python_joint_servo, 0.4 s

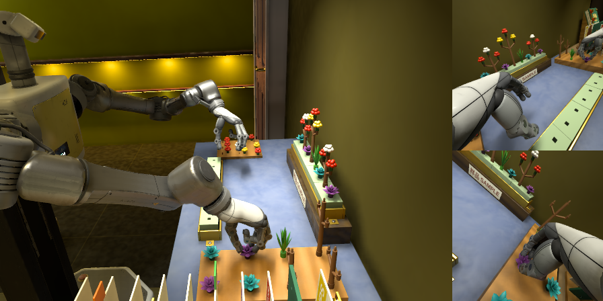R joints 89 78 -111 115 47 -37 75, 667 -326 61, 1 0 -100, 99 13 1, 16, tips 16 33 135, 26 63 135, 7 67 135, -11 45 66. L joints 41 51 -31 120 64 -66 45, 630 140 112, -9 -41 -91, -92 39 -9, 62, tips 12 -12 134, 25 -89 136, 7 -90 135, -11 -44 71. Torso joints 629. Base. Camera 640 -918 586, -2 91 -42, 100 0 -5
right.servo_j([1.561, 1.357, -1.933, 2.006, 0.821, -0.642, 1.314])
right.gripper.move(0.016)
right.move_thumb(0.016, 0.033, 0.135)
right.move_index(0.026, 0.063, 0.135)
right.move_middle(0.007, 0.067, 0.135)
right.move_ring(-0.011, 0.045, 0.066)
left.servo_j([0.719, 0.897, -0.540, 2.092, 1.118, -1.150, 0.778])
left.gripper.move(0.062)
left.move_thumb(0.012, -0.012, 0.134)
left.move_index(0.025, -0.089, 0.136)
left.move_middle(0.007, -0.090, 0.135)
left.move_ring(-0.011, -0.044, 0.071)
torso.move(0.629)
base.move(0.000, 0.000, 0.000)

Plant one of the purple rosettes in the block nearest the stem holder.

right.servo_j([1.623, 1.381, -1.927, 2.040, 0.902, -0.678, 1.267])
right.gripper.move(0.001)
right.move_thumb(0.016, 0.038, 0.134)
right.move_index(0.026, 0.060, 0.135)
right.move_middle(0.007, 0.064, 0.134)
left.move_thumb(0.013, -0.012, 0.134)
